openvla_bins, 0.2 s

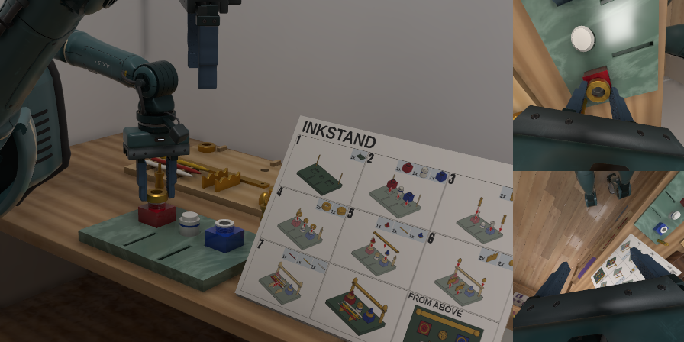R -66 -125 1034, -3 95 32, -17 -32 93, 110. L -181 38 1554, -3 95 32, -93 9 -35, 41. Base. Camera 613, 3 -95 -32

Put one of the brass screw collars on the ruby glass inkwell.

128 128 128 128 128 128 255 128 131 129 128 128 128 71 128 128 128
